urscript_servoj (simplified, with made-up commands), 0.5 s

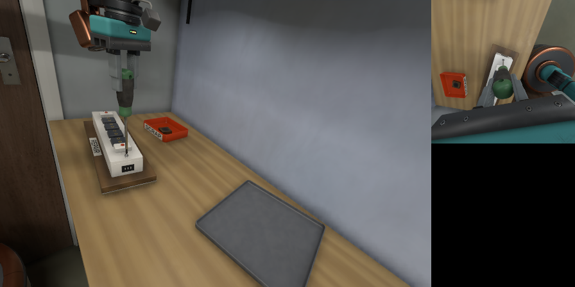R joints -5 -6 94 0 91 -129, 593 46 271, 0 1 -100, -72 -69 0, 33. Camera 584 -435 389, 43 78 -45, 90 -39 19
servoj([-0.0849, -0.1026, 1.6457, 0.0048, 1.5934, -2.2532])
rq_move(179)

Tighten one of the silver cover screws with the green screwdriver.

servoj([-0.0874, -0.1018, 1.6608, 0.0003, 1.5810, -1.8784])
rq_move(200)
